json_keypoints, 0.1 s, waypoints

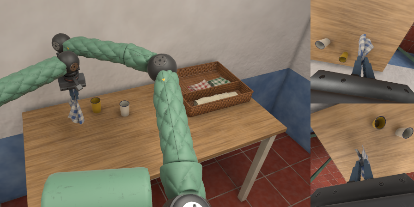R 926 -126 279, -14 2 -99, -12 -99 0, 10. L 816 -117 277, 17 -1 -98, 11 99 1, 8. Base. Camera -189 37 1019, 67 -40 -63, -48 -87 4
{"right": {"points": [942.7, -128.5, 397.4, 927.9, -111.3, 278.6, 924.4, -141.2, 278.5]}, "left": {"points": [795.1, -115.3, 395.3, 817.2, -103.1, 277.2, 814.2, -130.8, 277.0]}, "base": [0.0, 0.0, 0.000]}

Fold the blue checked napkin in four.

{"right": {"points": [942.8, -128.3, 397.3, 927.8, -113.5, 278.5, 924.8, -138.9, 278.5]}, "left": {"points": [794.8, -116.3, 395.4, 816.8, -105.5, 277.2, 813.9, -130.0, 277.0]}}
